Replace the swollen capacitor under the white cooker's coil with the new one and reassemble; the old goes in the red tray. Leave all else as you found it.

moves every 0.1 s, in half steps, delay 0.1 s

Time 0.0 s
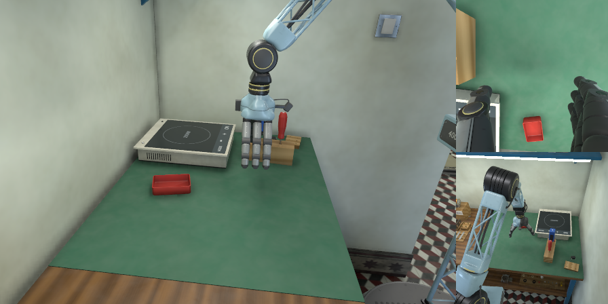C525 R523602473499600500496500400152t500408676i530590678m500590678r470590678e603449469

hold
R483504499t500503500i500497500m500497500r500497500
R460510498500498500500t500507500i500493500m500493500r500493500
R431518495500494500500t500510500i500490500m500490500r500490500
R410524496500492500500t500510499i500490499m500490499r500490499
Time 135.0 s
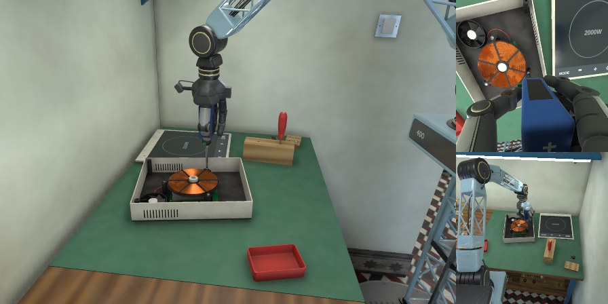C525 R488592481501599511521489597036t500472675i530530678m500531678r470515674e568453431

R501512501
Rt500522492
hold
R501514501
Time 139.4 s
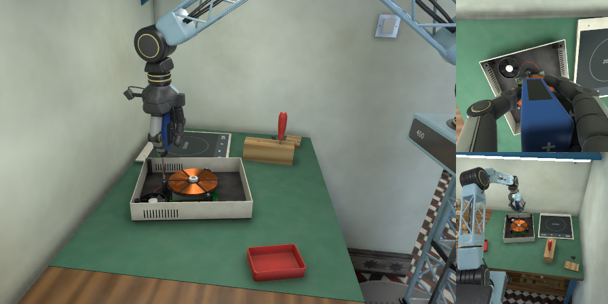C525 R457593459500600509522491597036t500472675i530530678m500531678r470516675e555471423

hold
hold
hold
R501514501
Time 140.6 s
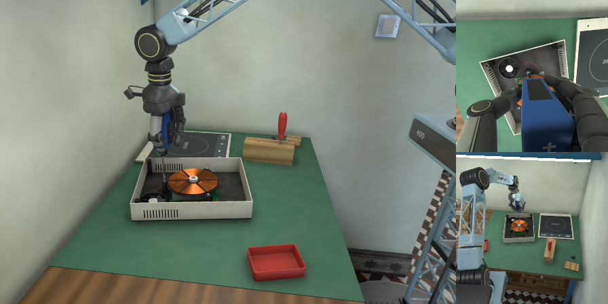C525 R457592459500600509522491597036t500472675i530530678m500531678r470516675e555470423

R501514501
hold
R500514500
hold
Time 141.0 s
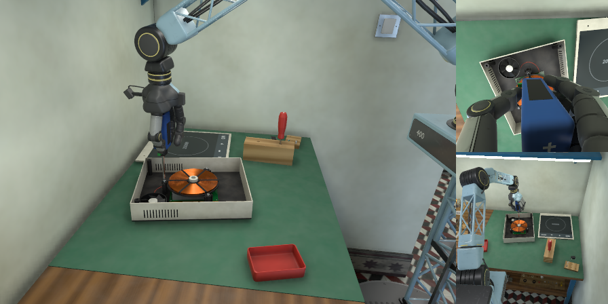C525 R457592459500600509522491597036t500472675i530530678m500531678r470516675e555470423

R501514501
hold
R501514501
hold
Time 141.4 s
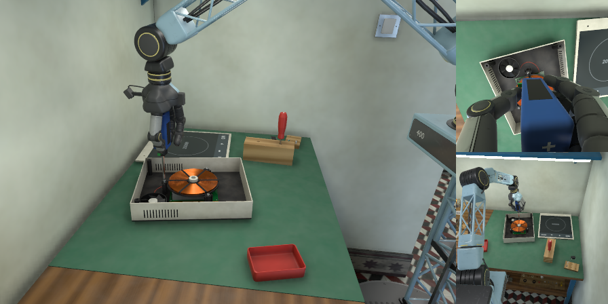C525 R457592459500600509522491597036t500472675i530530678m500531678r470516675e555470423

hold
hold
hold
hold
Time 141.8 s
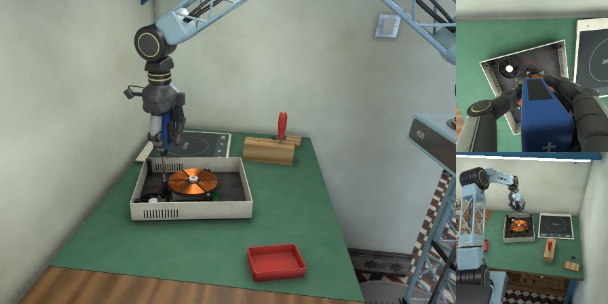C525 R457592459500600509522491597036t500472675i530530678m500531678r470516675e555470423

R501514501t500520494i500484495m500480494
hold
hold
hold
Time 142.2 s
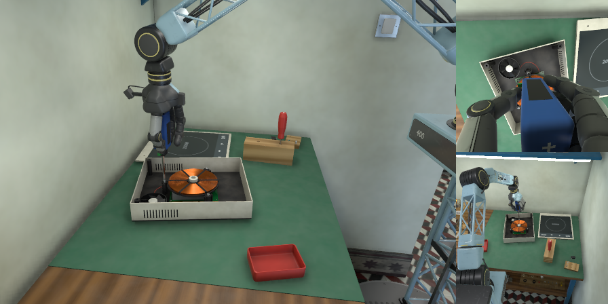C525 R457592459500600509522491597036t500472675i530529678m500531678r470516674e555470423

hold
R501502501
R501492501
R500480500
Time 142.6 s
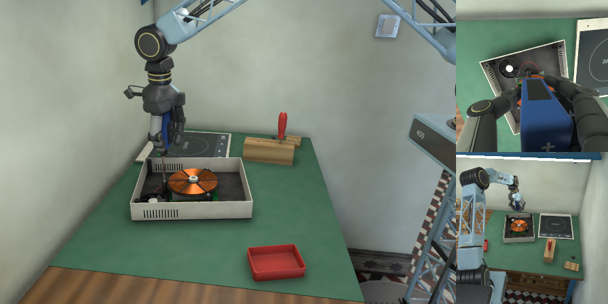C525 R457592459501600509522491597036t500471675i530529678m500530678r470516675e555470423

R500470500
R500470500
R503478497
R522486488t500519493i500486496m500482494
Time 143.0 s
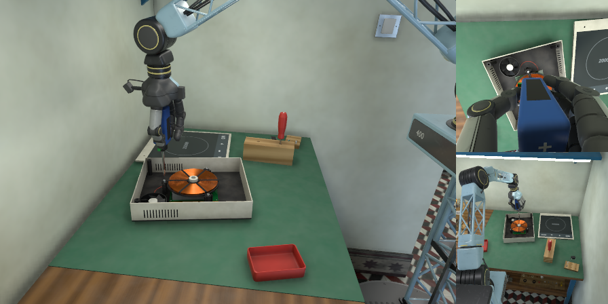C525 R457587459501600509522491597036t500471676i530529678m500530678r470516675e557468422

R546492480r500501500
R570494470500498500500
R584498462
R591500458
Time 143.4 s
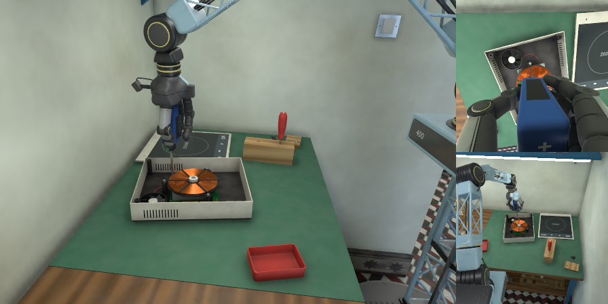C525 R471586453501600509521491597036t500471676i530529678m500530678r470517675e565457418

R593502460501500499500
R584504465
R571506468
R551504476
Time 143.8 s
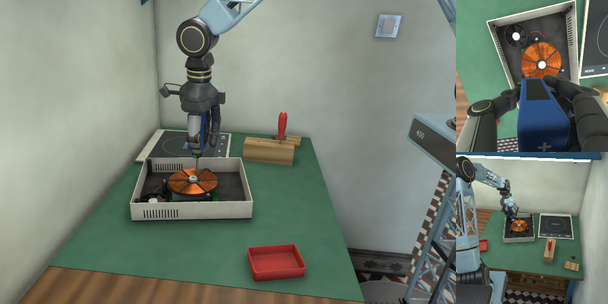C525 R487587446500599510521490597036t500471676i530529678m500530678r470517675e576447412

R535502485
R517500492
hold
hold
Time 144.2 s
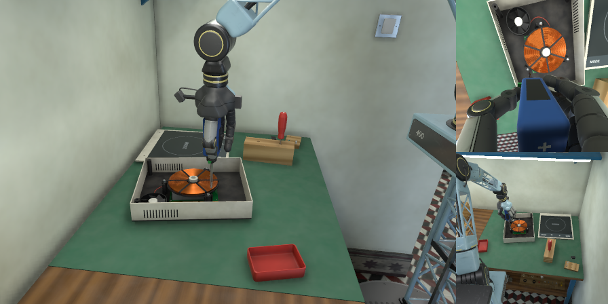C525 R494588443501599510521490597036t500471676i530529678m500530678r470517675e579445411

hold
R490502501497500500500
R484504501494500500500
R489504502
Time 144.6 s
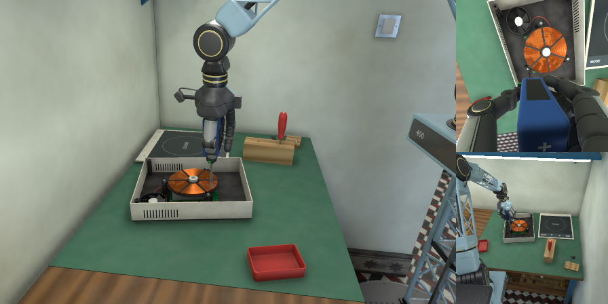C525 R492589443501600508521492597036t500471676i530529678m500530678r470517675e577446413

R497502500499500501500
R500508500
R500514500
R501514501
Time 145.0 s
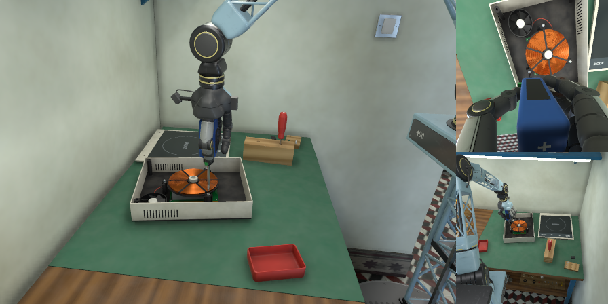C525 R491590443501600507521493597036t500471676i530529678m500530678r470517675e576447413

R501510501
R500508500
R500510500
R501510499
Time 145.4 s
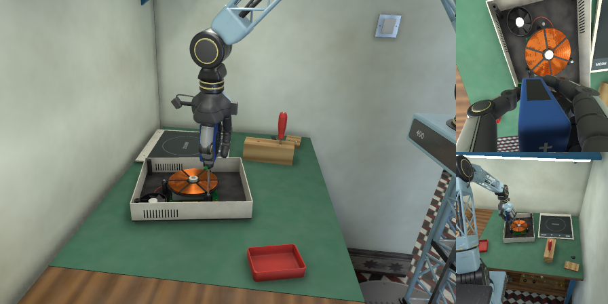C525 R491593443501600507521493597036t500471676i530529678m500530678r470517675e575448413

R501514499t500520493i500485496m500481494r500499500
Rt500521493
Rt500522492i500484495m500480494
Rr500499499
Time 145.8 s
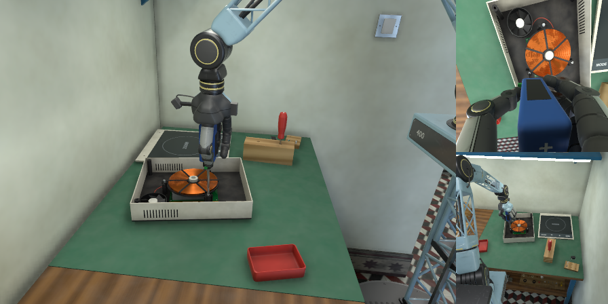C525 R491593443500600507521493597036t500472675i530529678m500530677r470516675e575448413

hold
Rr500499500
hold
Rt500523492i500483495m500479494r500499500
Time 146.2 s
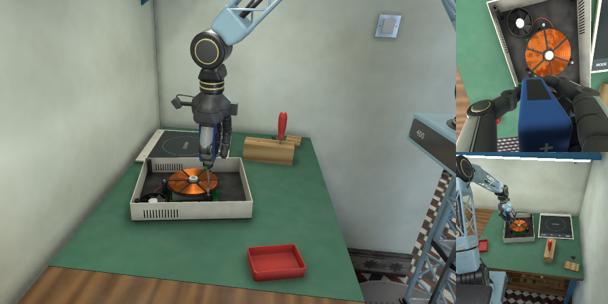C525 R491593443500600507521493597036t500472675i530529677m500531677r470515674e575448413

hold
R503512500
hold
R501512501
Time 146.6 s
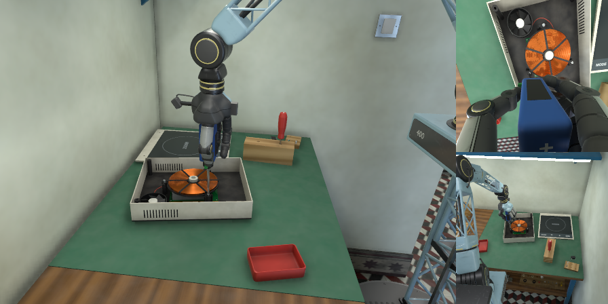C525 R491593443500600507521493597036t500472675i530529677m500531677r470515674e575448413

hold
hold
R501512499
hold
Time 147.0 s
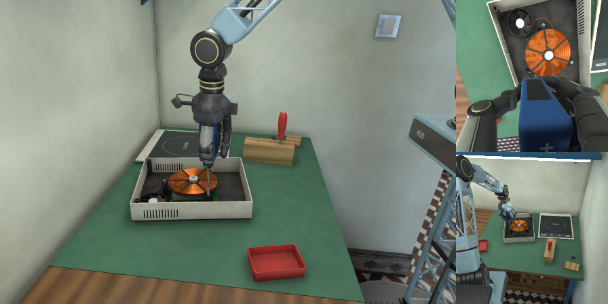C525 R491592443500600507521493597036t500472675i530529677m500531677r470515674e575448413

R503512500
hold
R501512501t500522492
hold
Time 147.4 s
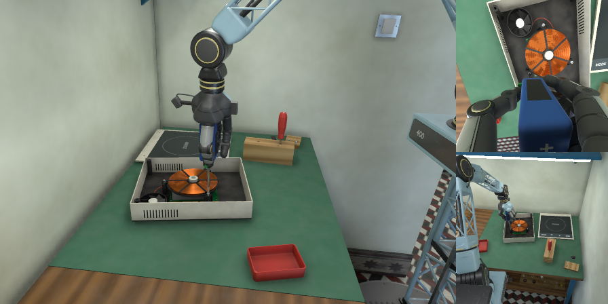C525 R491592443500600507521493597036t500472675i530529677m500531677r470515674e575448413

R501512499
R501510499
hold
hold
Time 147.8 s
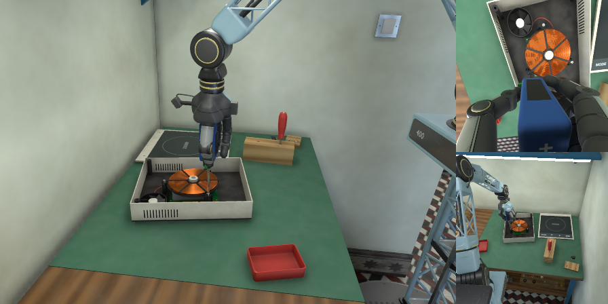C525 R491592443500600507521493597036t500472675i530529677m500531677r470515674e575448413

hold
hold
hold
R501512501
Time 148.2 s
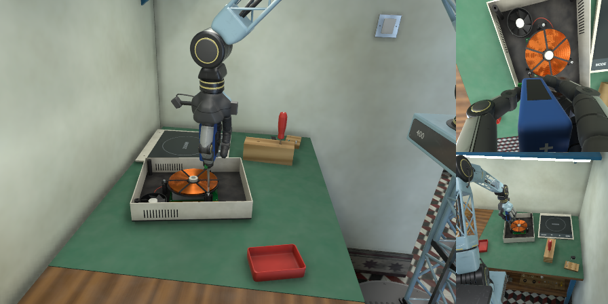C525 R491592443500600507521493597036t500472675i530529677m500531677r470515674e575448413

hold
hold
R501512499
hold
